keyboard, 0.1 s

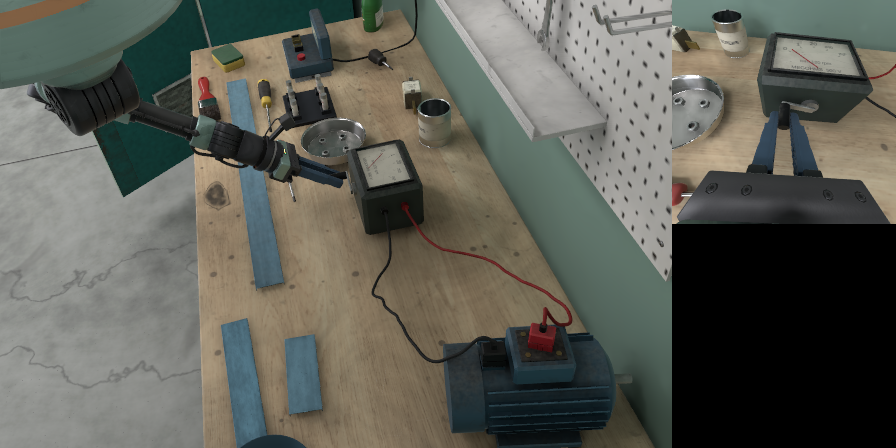R -106 854 1027, 78 60 14, 18 0 -98, 16. Camera 924, -8 69 72, 99 12 0

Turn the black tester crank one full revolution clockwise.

> d1 r7 s2 x1
